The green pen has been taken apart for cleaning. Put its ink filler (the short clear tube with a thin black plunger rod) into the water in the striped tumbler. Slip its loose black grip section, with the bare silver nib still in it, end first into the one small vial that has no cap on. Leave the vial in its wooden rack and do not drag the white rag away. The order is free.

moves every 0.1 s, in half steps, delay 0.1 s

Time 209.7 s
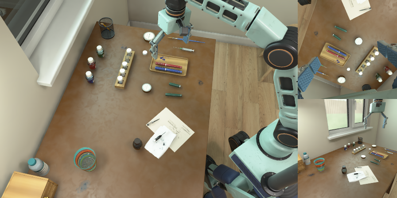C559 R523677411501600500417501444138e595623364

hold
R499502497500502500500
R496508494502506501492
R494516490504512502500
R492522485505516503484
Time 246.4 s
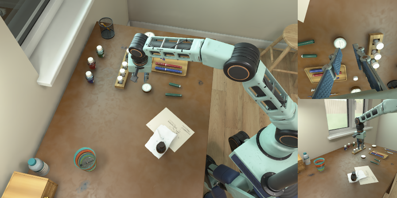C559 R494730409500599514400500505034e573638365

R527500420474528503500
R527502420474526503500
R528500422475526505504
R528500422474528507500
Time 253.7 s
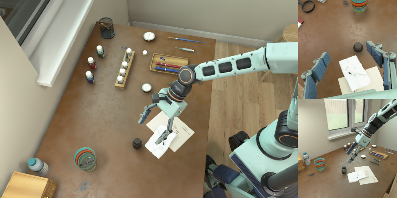C559 R504717342456582463437500577096e609614349

hold
hold
hold
hold
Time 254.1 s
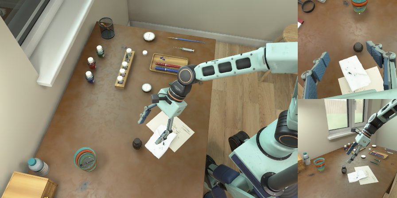C559 R504717342456582463437501577096e609614349

hold
hold
hold
hold
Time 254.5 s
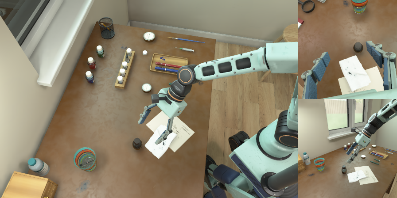C559 R504717342456582463437501577096e609614349

done
